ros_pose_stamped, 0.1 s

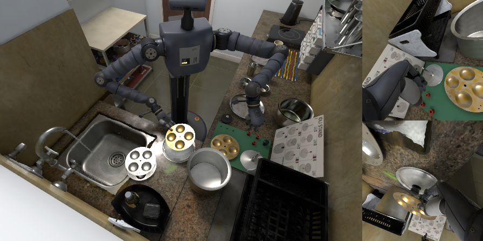R 420 -193 96, 89 42 17, 11 16 -98, 0, tips 15 42 124, 22 53 125, 5 53 125, -13 51 121, -28 49 109. L 591 206 205, 0 0 -100, -100 -9 0, 0, tips 21 -44 80, 18 -47 124, 6 -44 75, -10 -40 66, -22 -39 60. Base. Camera 1012 -303 1028, -56 16 -81, 26 96 1
right_pose: {position: {x: 0.4201, y: -0.1932, z: 0.0963}, orientation: {x: -0.527, y: 0.373, z: -0.377, w: 0.664}}
right_gripper: {position: 0.0000}
right_thumb: {thumb_x: 0.0155, thumb_y: 0.0418, thumb_z: 0.1242}
right_index: {index_x: 0.0219, index_y: 0.0531, index_z: 0.1255}
right_middle: {middle_x: 0.0050, middle_y: 0.0526, middle_z: 0.1246}
right_ring: {ring_x: -0.0127, ring_y: 0.0508, ring_z: 0.1214}
right_little: {little_x: -0.0277, little_y: 0.0493, little_z: 0.1086}
left_pose: {position: {x: 0.5913, y: 0.2063, z: 0.2050}, orientation: {x: -0.737, y: 0.676, z: 0.000, w: 0.002}}
left_gripper: {position: 0.0000}
left_thumb: {thumb_x: 0.0214, thumb_y: -0.0439, thumb_z: 0.0803}
left_index: {index_x: 0.0177, index_y: -0.0473, index_z: 0.1244}
left_middle: {middle_x: 0.0060, middle_y: -0.0435, middle_z: 0.0745}
left_ring: {ring_x: -0.0101, ring_y: -0.0400, ring_z: 0.0663}
left_little: {little_x: -0.0225, little_y: -0.0389, little_z: 0.0598}
base: {forward: 0.0000, left: 0.0000, turn_left: 0.000}

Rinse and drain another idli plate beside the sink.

right_pose: {position: {x: 0.4200, y: -0.2482, z: 0.1013}, orientation: {x: -0.475, y: 0.431, z: -0.396, w: 0.657}}
right_thumb: {thumb_x: 0.0177, thumb_y: 0.0839, thumb_z: 0.0972}
right_index: {index_x: 0.0188, index_y: 0.0279, index_z: 0.1117}
right_middle: {middle_x: 0.0050, middle_y: 0.0465, middle_z: 0.1220}
right_ring: {ring_x: -0.0119, ring_y: 0.0467, ring_z: 0.1195}
right_little: {little_x: -0.0276, little_y: 0.0494, little_z: 0.1086}
left_pose: {position: {x: 0.5915, y: 0.2067, z: 0.2048}, orientation: {x: -0.737, y: 0.676, z: 0.000, w: 0.003}}
left_thumb: {thumb_x: 0.0213, thumb_y: -0.0440, thumb_z: 0.0804}
left_index: {index_x: 0.0174, index_y: -0.0477, index_z: 0.1242}
left_middle: {middle_x: 0.0058, middle_y: -0.0440, middle_z: 0.0740}
left_ring: {ring_x: -0.0101, ring_y: -0.0400, ring_z: 0.0662}
left_little: {little_x: -0.0221, little_y: -0.0389, little_z: 0.0602}
base: {forward: -0.0001, left: 0.0000, turn_left: 0.000}
